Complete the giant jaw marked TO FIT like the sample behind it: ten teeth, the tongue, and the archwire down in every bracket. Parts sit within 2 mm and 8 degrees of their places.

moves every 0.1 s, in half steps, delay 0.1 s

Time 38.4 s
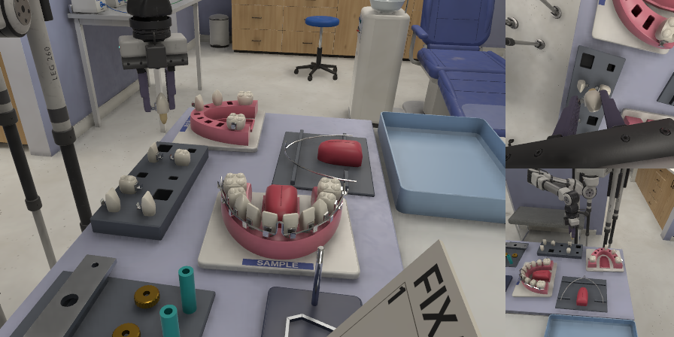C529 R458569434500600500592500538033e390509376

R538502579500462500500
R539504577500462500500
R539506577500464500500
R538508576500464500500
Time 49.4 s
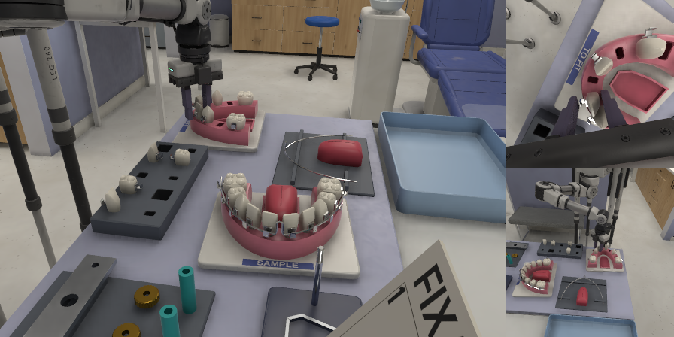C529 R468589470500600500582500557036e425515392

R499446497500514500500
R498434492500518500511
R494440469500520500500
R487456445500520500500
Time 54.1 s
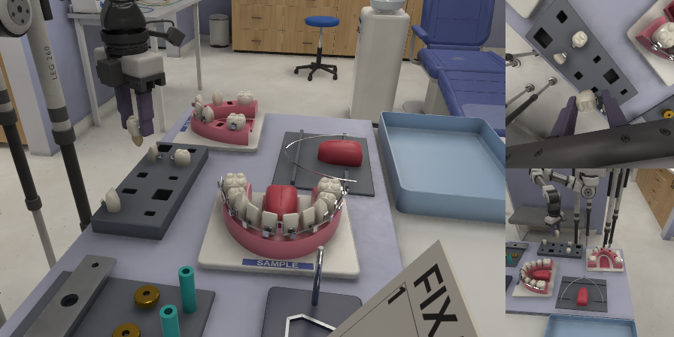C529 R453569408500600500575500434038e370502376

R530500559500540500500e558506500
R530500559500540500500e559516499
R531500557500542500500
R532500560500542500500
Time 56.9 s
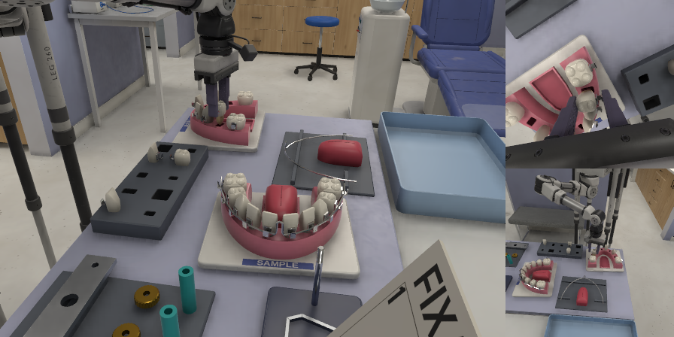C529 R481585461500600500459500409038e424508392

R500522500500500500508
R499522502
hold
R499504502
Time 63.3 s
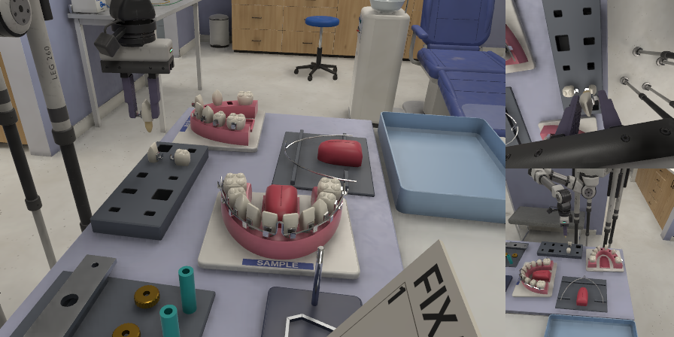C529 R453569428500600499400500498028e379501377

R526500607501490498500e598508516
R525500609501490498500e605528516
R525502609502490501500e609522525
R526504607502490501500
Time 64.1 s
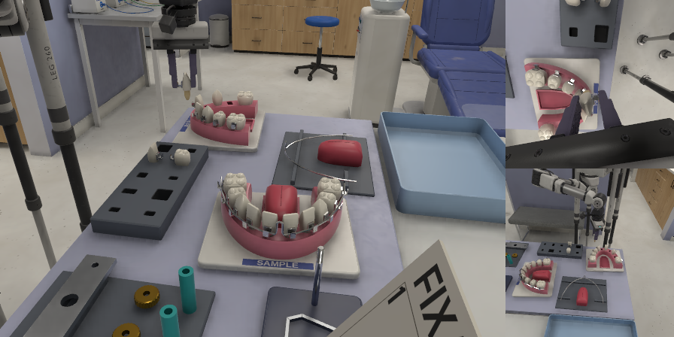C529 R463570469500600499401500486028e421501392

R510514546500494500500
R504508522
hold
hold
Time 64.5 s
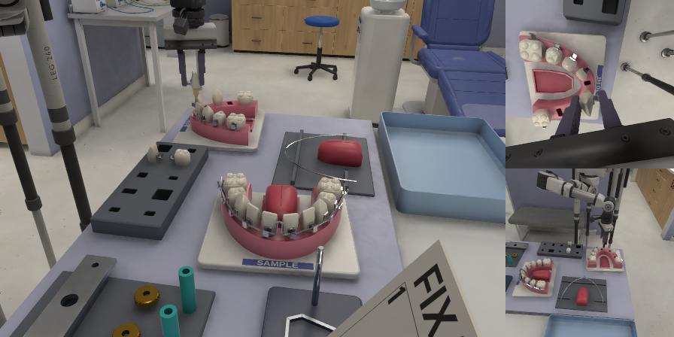C529 R465573478500600499401500483028e426501397

hold
hold
R500514500
R500528500
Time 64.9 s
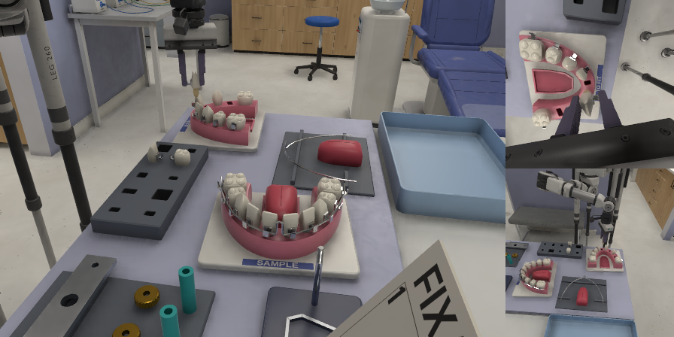C529 R465573478500600500401500483028e427502397

R500542500e509526497
R500548500
R498544499
R498532499
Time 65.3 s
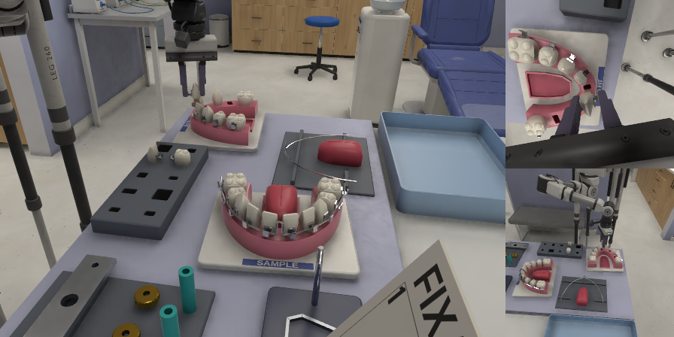C529 R465582477500600499401500483028e429507396

R500526500
R500524500501500498510
R500522500500500500508
R500520500
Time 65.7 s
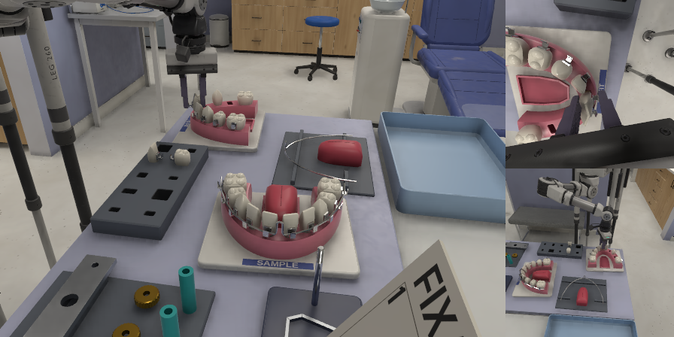C529 R465587477500600500401500483028e429509396

R502512501
hold
hold
hold
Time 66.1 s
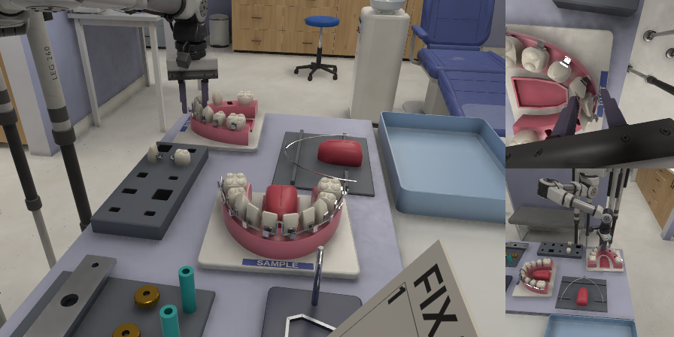C529 R465589477500600499401500483036e430510397

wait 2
R500484500500502500500
R500466500500506500500
R499446497500508500500
R497436491500510500500
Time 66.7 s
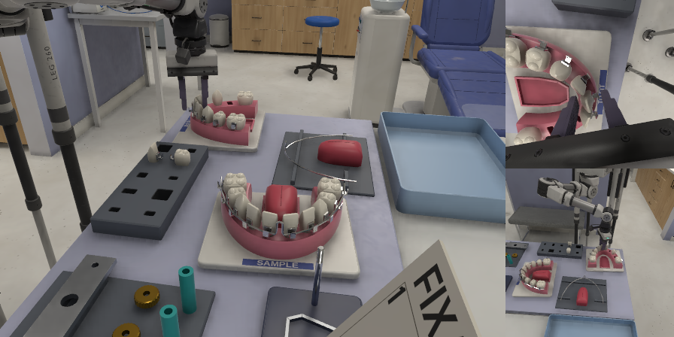C529 R465585477500600500401500486036e428507396

R492444468500512500500
R488460443500512500500
R481482417500514500500
R476498404500514500500e409508441
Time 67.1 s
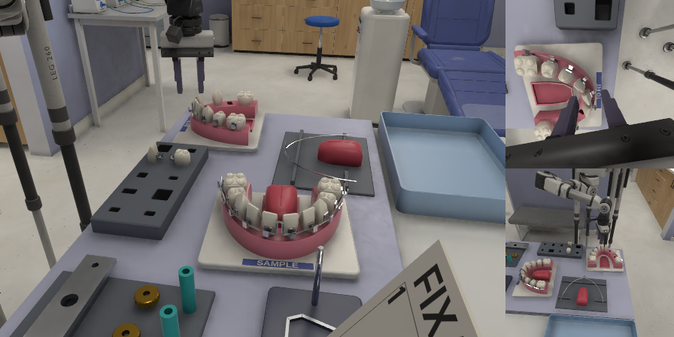C529 R463574467500600500400500495036e417502390

R475510398500516500500
R476514397500516500500
R476518397500516500500
R475520398500514500500
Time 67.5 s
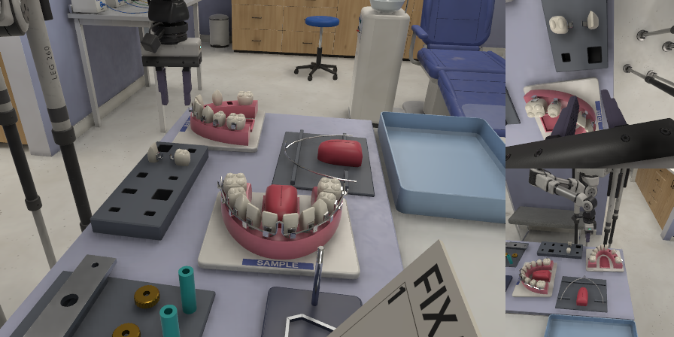C529 R457577445500600500400500506036e396505379

R477522405500514500500
R480522416499514502500
R485522437499510502500
R489518459500506500500
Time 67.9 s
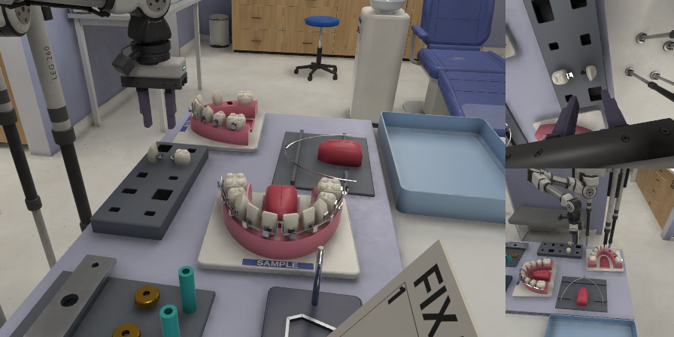C529 R453581428500600500401500515036e381507375

R496510481
hold
hold
R500500500
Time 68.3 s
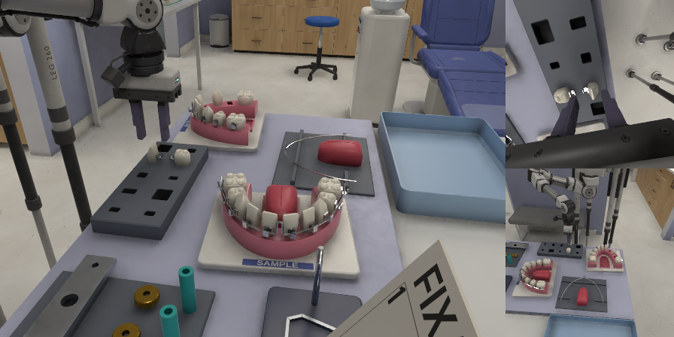C529 R453583425500600500401500516036e379508375

R500502500
R500514500e504512498
R499526502e507518497
R499538502e511524498
R499542502
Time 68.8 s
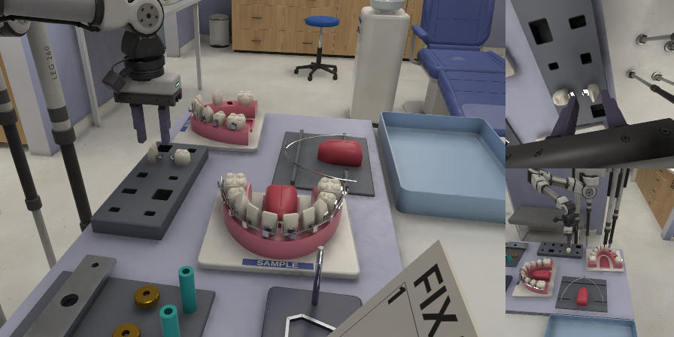C529 R453586426500600500401500516036e380511374

R499536502
R500526500500500500492
R500514500
R500506500
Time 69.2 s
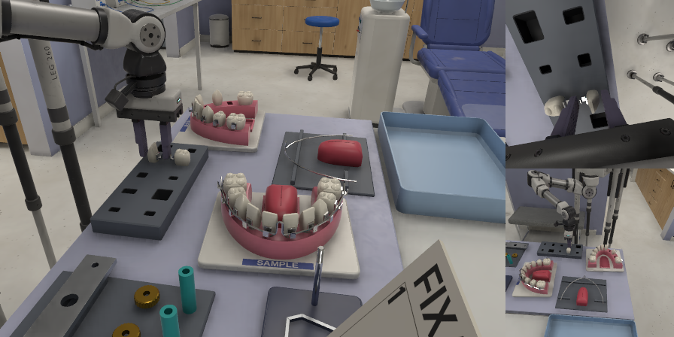C529 R452593426500600500401500516036e381514374

R500502500
R500500500500502500492
hold
hold
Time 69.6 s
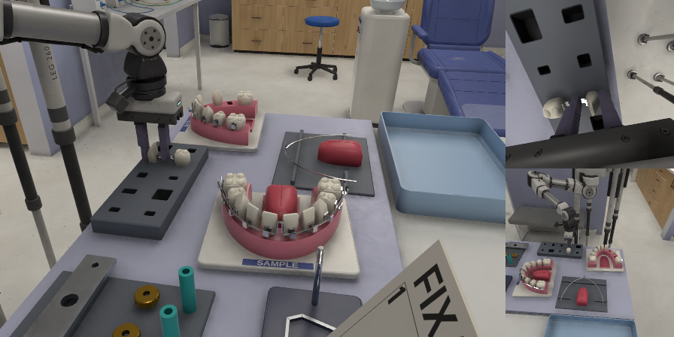C529 R452594426500600500402500517028e381514374

hold
hold
R500484500
R501466498500498500500
R500454500500488500500
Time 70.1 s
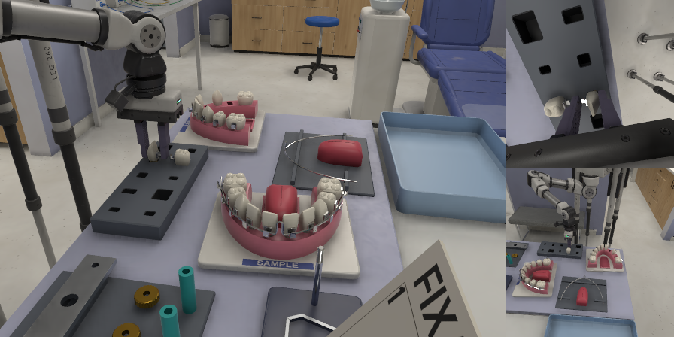C529 R453589426500600500401500516028e380512374

R500452500500478500500
R500454500499468502500
R501454498499464502500
R502456501500462500500
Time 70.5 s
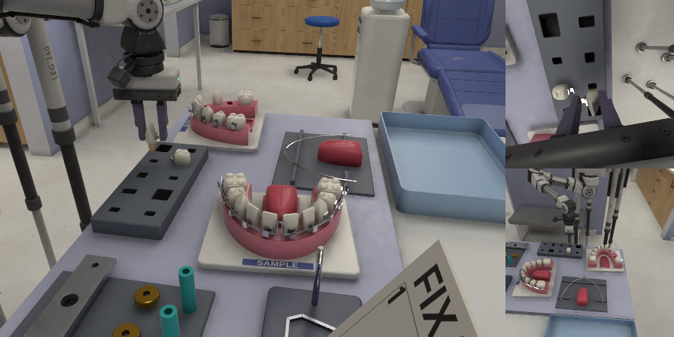C529 R453579426500600500400500493028e379508375

R501456506500460500500
R503460514500460500500
R506466523500460500500
R510474531500462500500
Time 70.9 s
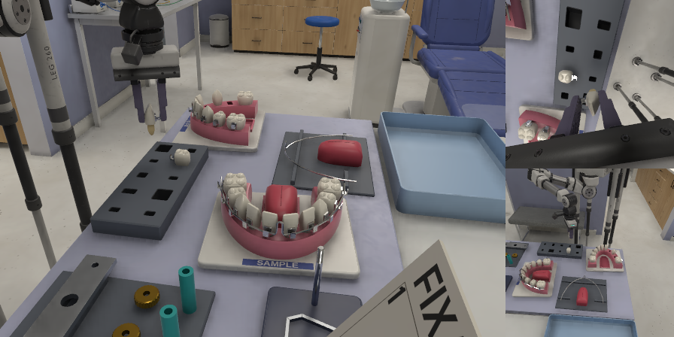C529 R453571429500600500406500465028e380506376

R510482538500462500500
R511488541500462500500
R511492544500460500500e543510505
R511496544502460501500
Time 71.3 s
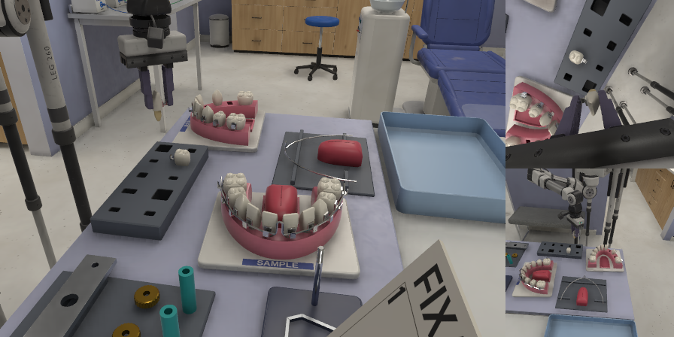C529 R456569438500600499420500440028e388506377

R512500542502460501500
R512500542500462500500
R513500545500462500500
R513500545501462498500
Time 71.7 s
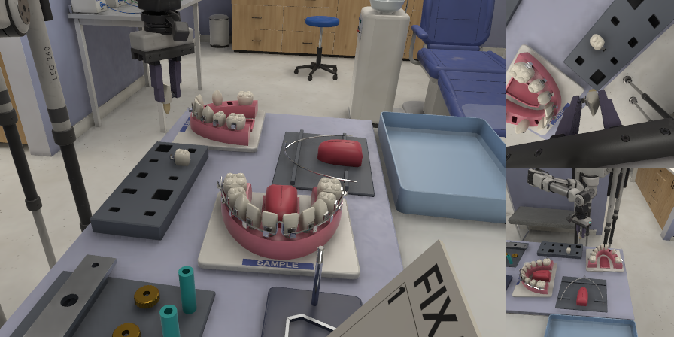C529 R458569447499600500439499421028e397507379

R512500542501460498500
R512500542500460500500
R511500544500462500500
R513500545500462500500
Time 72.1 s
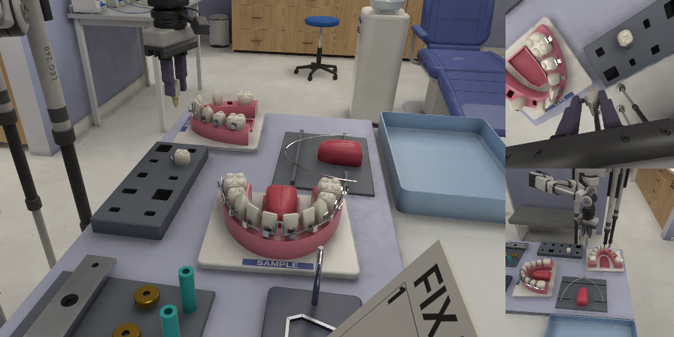C529 R460569455500600500461499408028e406508382

R512500542500462500500
R512500542500460500500
R511500544500460500500
R511502544500462500500
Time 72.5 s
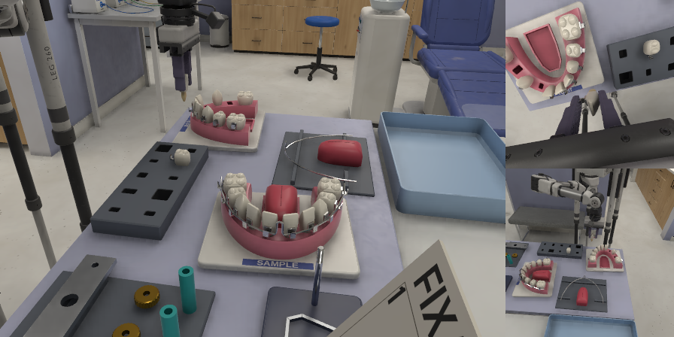C529 R463569464500600499488499401028e416509386

R512502542500462500500
R512502542502462501500
R511502544502460501500e543516526
R511502544501460498500
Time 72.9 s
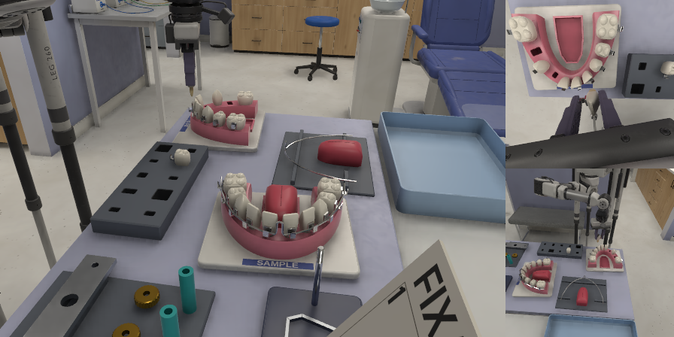C529 R466570474499600500520500402028e425511392

R511504544501460498500
R512504542500462500500
R512506542500462500500
R512508542500462500500
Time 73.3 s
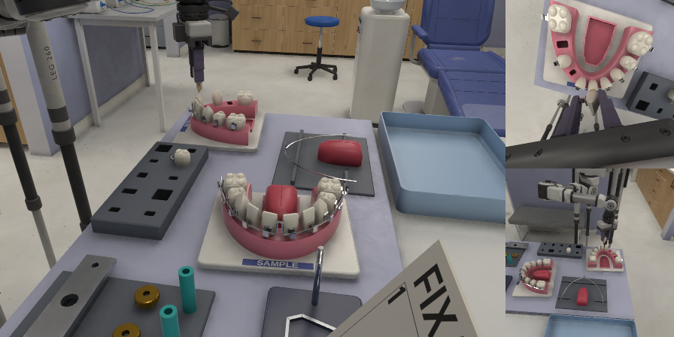C529 R468570482500600500543500410028e433513398

R511510541500462500500
R510510538500464500500
R509512533501468498500
R507508519501482498500
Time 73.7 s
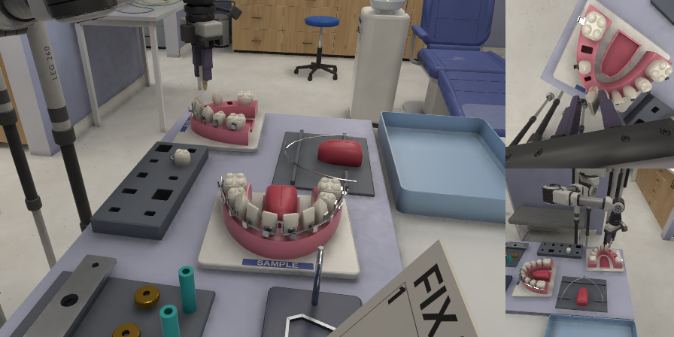C529 R470573490500600500565500424028e439515404

R503502507500494500500
hold
hold
R498514499
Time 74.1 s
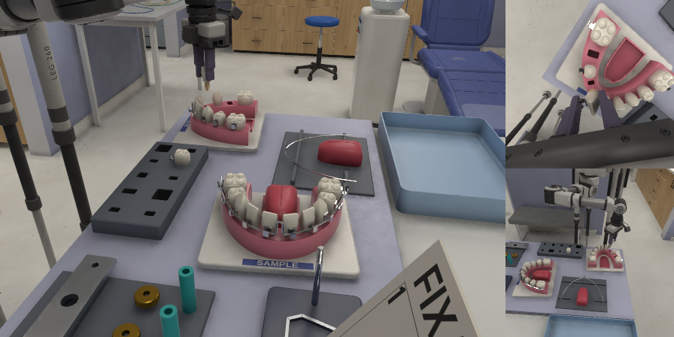C529 R470573491500600500567500425028e440515405

R496528499
R496542499
R497548501
R500542500
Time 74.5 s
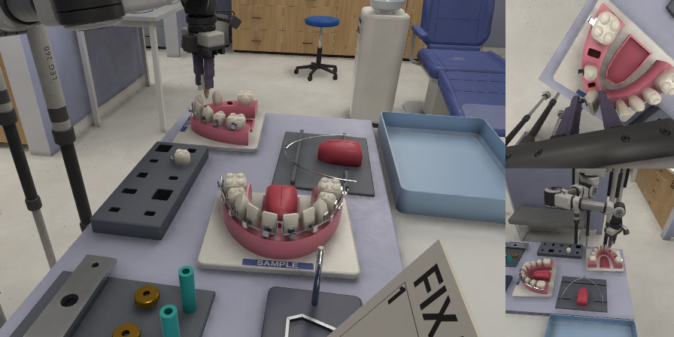C529 R470581490500600500566500425028e440519405

R500532500
R500526500
R497524501500498500510
R500522500500498500508
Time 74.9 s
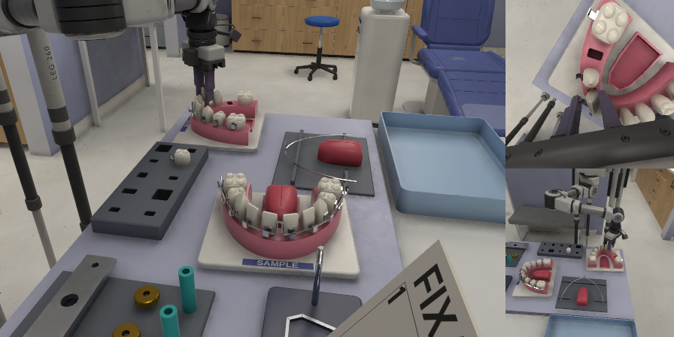C529 R470587490500600500567500426028e441521405

R500520500
R500514500
hold
hold
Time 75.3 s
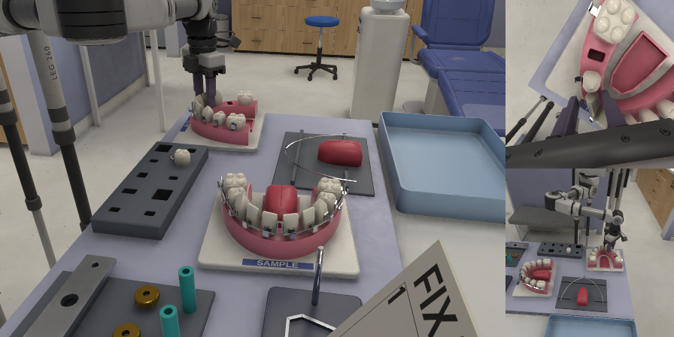C529 R470590490500600500567500426036e441523405

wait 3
R500482500500496500500e498500496
R500464500500492500500
R499444497500488500500
R500434490500484500511
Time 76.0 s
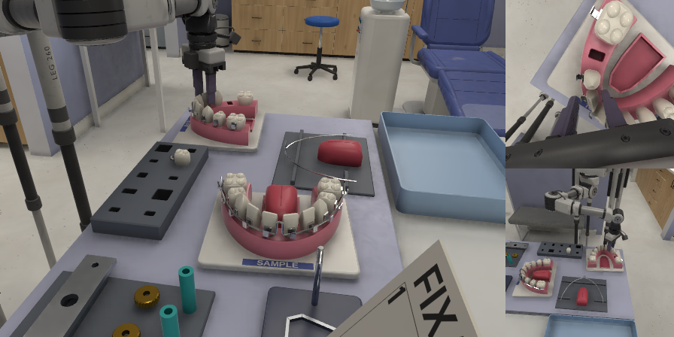C529 R470583490500600500571500429036e440521404

R497442464500480500500
R495460436500480500500
R493482411502478501500
R493498396501476503500
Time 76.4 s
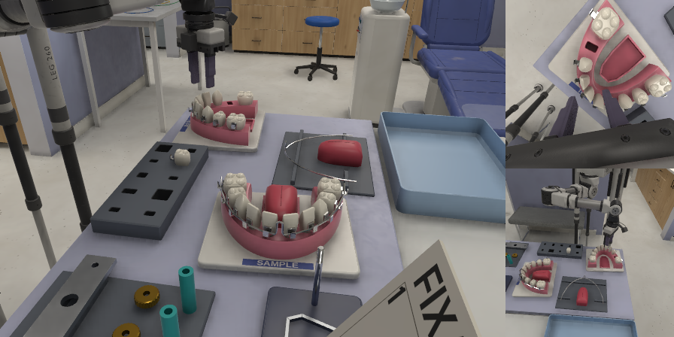C529 R469574481501600500579500439047e431517396

R492508391499474502500
R492510391500474500500
R492512391500474500500
R492512391500472500500e411528449
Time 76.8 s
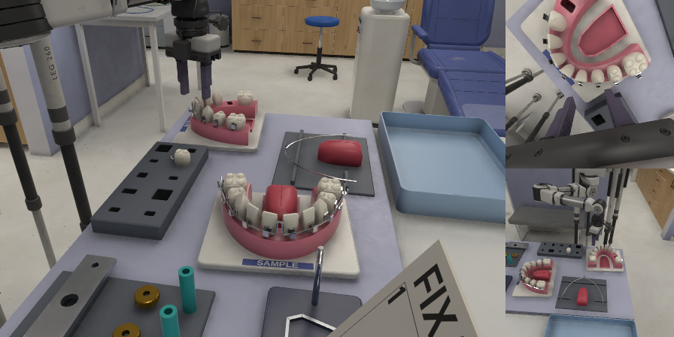C529 R467576456500600500590500456047e413521383

R492514391498472499500
R491516392498474499500
R491520400499476502500
R493522411499478502500
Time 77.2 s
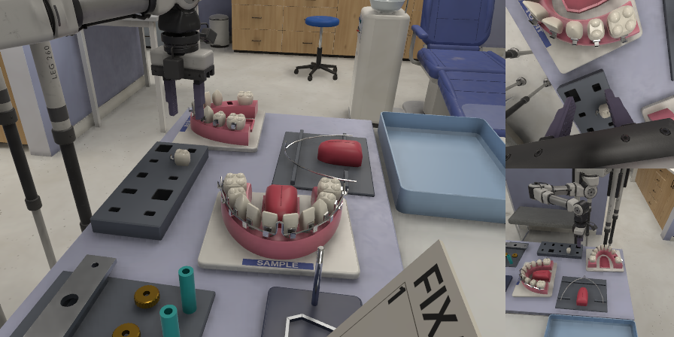C529 R466579436500600500596500472047e396526375

R497522433500482500500
R498520457500488500500
R499512480
hold
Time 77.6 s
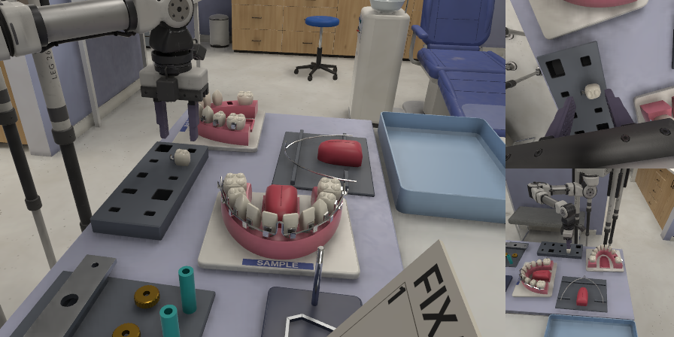C529 R465583424499600500599501483047e389528373

R500500500498500499500
hold
hold
R500512500
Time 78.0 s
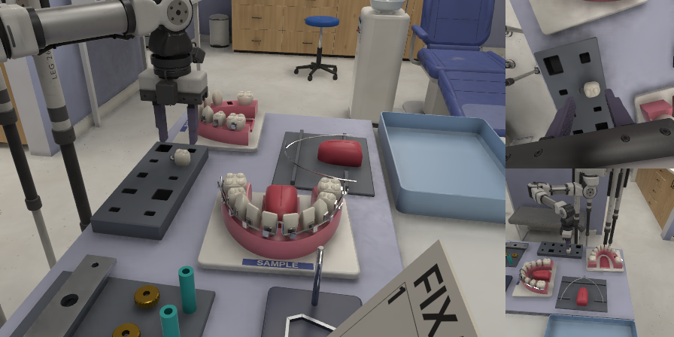C529 R465583424500600500599500483047e389528373

R499526502
R497538501
R497542501
R500536500
